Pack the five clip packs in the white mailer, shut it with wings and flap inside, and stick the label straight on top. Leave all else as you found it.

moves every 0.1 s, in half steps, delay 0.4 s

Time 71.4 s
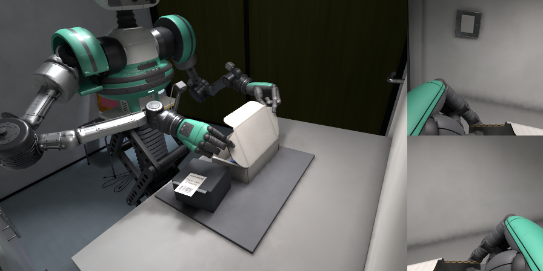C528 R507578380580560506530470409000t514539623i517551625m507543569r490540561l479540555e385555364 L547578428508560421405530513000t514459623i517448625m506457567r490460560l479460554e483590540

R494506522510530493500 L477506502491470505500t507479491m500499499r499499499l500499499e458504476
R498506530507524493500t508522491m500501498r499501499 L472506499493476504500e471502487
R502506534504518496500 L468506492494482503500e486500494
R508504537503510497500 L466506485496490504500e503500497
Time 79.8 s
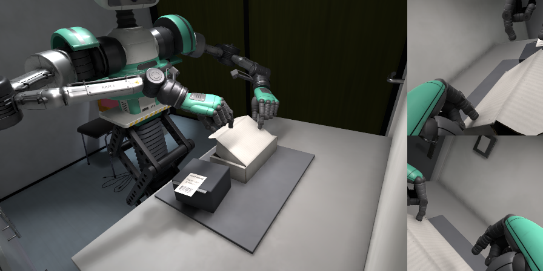C528 R504572400532594512593472475023t515521624i515573625m507543574r490540566l479539560e394526355 L535590428473589462481534592020t515477625i514428626m507456574r490460566l478461560e525551551

R514542514494502494500 L500500500
R507534504493500487500 L504500496503500503500i500503500
R501522501493500487500 L522498482510502507500
R500512500496500490500 L540498467518504513500
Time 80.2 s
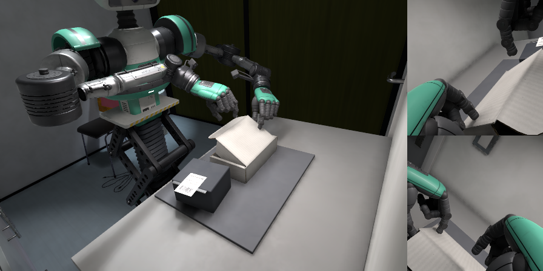C528 R509574418528596498588473461023t515521624i515573625m507543574r490540566l479539560e423528360 L535590428473589462481534592020t515477625i515428625m507456574r490460566l478461560e525551551

L556494452525504518500i499500500e532518406
R501504499 L559496440526504519500i499498500e535508386
L538500427522504515500
L512510420515504510500i500498500
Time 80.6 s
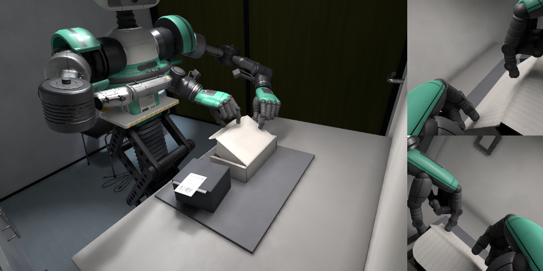C528 R511580420534594494586466461023t515521624i515573625m507543574r490540566l479539560e426534362 L536590427471589465480530593019t515478625i516431625m507456574r490460566l478461560e526553548

L488516412
L471524412503500500500
L466532427
L470538448
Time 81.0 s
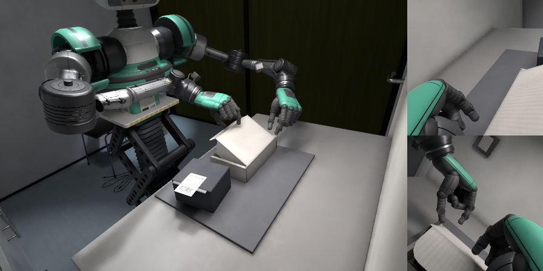C528 R512581420536593493585464461023t515520624i515573625m507543574r490540566l479539560e426534362 L546590416458589482482511598020t515478625i515430625m507456574r490460566l478461560e532556526

R500502500499500496500 L477534473
R501504499496500493500 L482524490
R504508496493500484500 L490510498
R507512493491500479500t500499500 L496502501
